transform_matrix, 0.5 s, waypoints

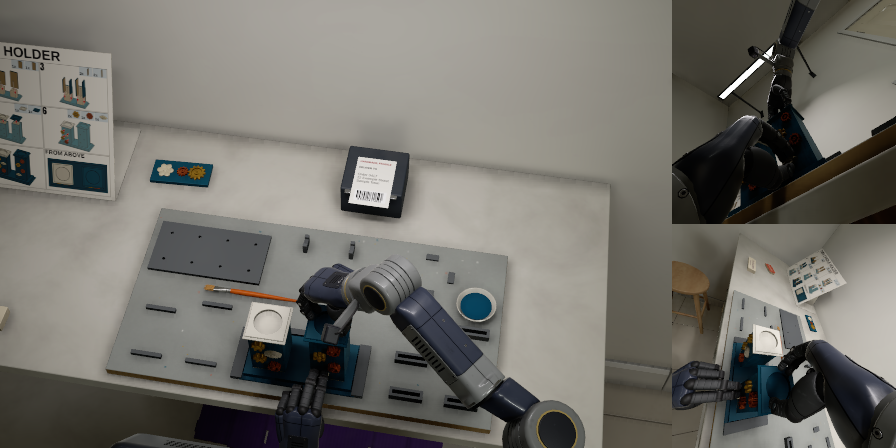R 509 -52 186, 0 0 -100, 50 87 0, 42, tips 15 19 124, 24 76 125, 6 75 125, -10 40 66, -21 39 59. L 467 -42 57, 100 -1 1, 1 -1 -100, 6, tips 15 -34 124, 23 -56 126, 7 -55 125, -10 -40 59, -21 -39 54. Base. Camera -311 -239 1621, 57 12 -81, 18 -98 -2
right matrix: -0.866 0.500 0.004 0.509 0.500 0.866 0.000 -0.052 -0.004 0.002 -1.000 0.186; gripper: 0.042; thumb: 0.015 0.019 0.124; index: 0.024 0.076 0.125; middle: 0.006 0.075 0.125; ring: -0.010 0.040 0.066; little: -0.021 0.039 0.059
left matrix: -0.005 0.012 1.000 0.467 -1.000 -0.012 -0.005 -0.042 0.012 -1.000 0.012 0.057; gripper: 0.006; thumb: 0.015 -0.034 0.124; index: 0.023 -0.056 0.126; middle: 0.007 -0.055 0.125; ring: -0.010 -0.040 0.059; little: -0.021 -0.039 0.054
base: 0.000 0.000 0.000

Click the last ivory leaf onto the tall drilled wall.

right matrix: -0.864 0.503 -0.002 0.508 0.503 0.864 -0.001 -0.053 0.001 -0.002 -1.000 0.176; gripper: 0.043; thumb: 0.017 0.017 0.125; middle: 0.007 0.075 0.125
left matrix: -0.005 0.010 1.000 0.462 -1.000 -0.012 -0.005 -0.042 0.012 -1.000 0.010 0.054; gripper: 0.019; thumb: 0.014 -0.028 0.124; index: 0.024 -0.064 0.125; middle: 0.007 -0.063 0.125; ring: -0.010 -0.040 0.061; little: -0.021 -0.039 0.055
